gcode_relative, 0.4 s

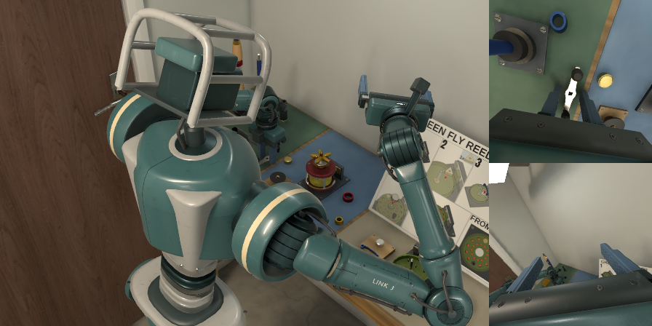R 410 -155 555, 72 69 -7, 68 -72 -14, 110. L 502 342 15, -1 0 -100, 2 -100 0, 36. Base. Camera -523 -843 1336, 47 60 -65, 76 -65 -4

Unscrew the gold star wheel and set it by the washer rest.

T2 G91 G1 X2.7 Y-11.6 Z64.3 A0.7 B-3.3 C-5.8 S61.8
